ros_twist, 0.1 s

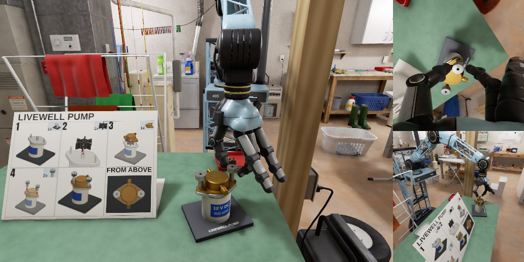R 903 69 1035, 0 0 -100, 62 79 1, 33, tips 0 -29 176, 30 116 164, 0 27 178, -30 121 161. Base. Camera 1400 73 1316, -92 -18 -36, -19 98 -1

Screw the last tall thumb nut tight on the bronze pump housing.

twist: {linear: {x: -0.002, y: 0.006, z: 0.000}, angular: {x: 0.00, y: 0.00, z: 1.66}}
gripper: {position: 0.033}
thumb: {thumb_x: 0.000, thumb_y: 0.000, thumb_z: 0.000}
index: {index_x: 0.000, index_y: 0.000, index_z: 0.000}
middle: {middle_x: 0.000, middle_y: 0.000, middle_z: 0.000}
ring: {ring_x: 0.000, ring_y: 0.015, ring_z: -0.013}
cmd_vel: {linear: {x: 0.000, y: 0.000}, angular: {z: 0.00}}
